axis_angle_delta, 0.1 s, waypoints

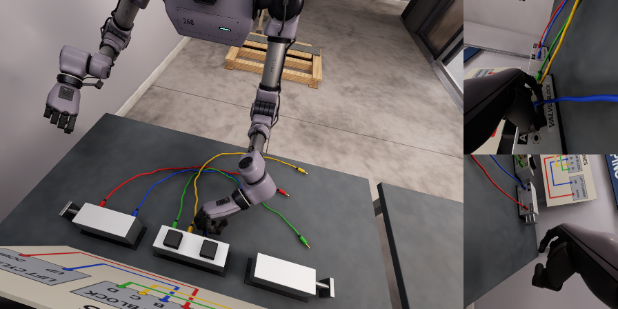R 434 -381 162, 47 -40 -79, 76 63 13, 11, tips 15 28 109, 23 65 110, 5 44 74, -11 40 66, -27 37 59. L 600 163 49, 70 -9 -71, -13 96 -26, 0, tips 14 -36 107, 22 -57 108, 5 -45 63, -12 -43 56, -28 -40 51. Base. Camera 778 227 700, -60 -8 -79, -24 97 9

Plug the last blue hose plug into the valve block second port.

right position: 0.2 0.0 0.1; rotation: 0.21 -0.28 0.94 0.9; gripper: 1.2; thumb: 0.0 0.0 0.0; index: 0.0 0.1 -0.1; middle: 0.0 0.0 0.0; ring: 0.0 0.0 -0.2; little: 0.0 0.0 0.0
left position: 1.8 0.1 0.4; rotation: 0.65 -0.76 0.03 0.7; thumb: 0.7 -2.0 -0.9; index: -0.1 2.1 -1.6; middle: 0.0 0.0 0.1; ring: 0.0 0.0 0.0; little: 0.0 0.1 0.0
base: 0.0 0.0 0.0
